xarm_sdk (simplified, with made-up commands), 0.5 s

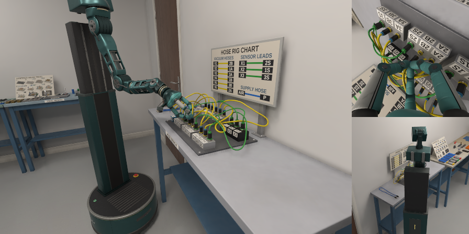R 664 55 979, 68 25 -68, -62 70 -36, 3, tips 0 -10 151, 7 4 149, -9 5 151. Base. Camera 1156 -603 1230, -63 71 -30, 76 65 -6
arm.set_servo_cartesian([664.1, 54.9, 979.1, -152.1, 39.4, -119.8])
arm.set_gripper_position(15)
arm.move_thumb(0.0, -10.2, 151.2)
arm.move_index(6.8, 3.9, 149.5)
arm.move_middle(-9.5, 5.5, 151.4)
base.move(0.0, 0.0, 0.0)

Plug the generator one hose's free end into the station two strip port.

arm.set_servo_cartesian([663.3, 55.0, 966.9, -152.1, 39.3, -119.8])
arm.set_gripper_position(0)
arm.move_thumb(0.0, -6.3, 149.3)
arm.move_index(6.4, 3.5, 149.3)
arm.move_middle(-3.9, 2.7, 148.6)
